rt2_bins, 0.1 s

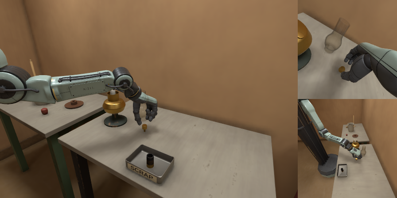R 666 -167 71, 0 0 -100, 100 0 0, 39, tips 19 27 149, 30 85 150, 8 85 150, -13 49 80. Camera 212 -694 463, 63 68 -38, 73 -68 -1

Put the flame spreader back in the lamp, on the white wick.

0 128 128 120 128 128 128 185 128 130 128 128 126 128 128 126 128 128 128 128
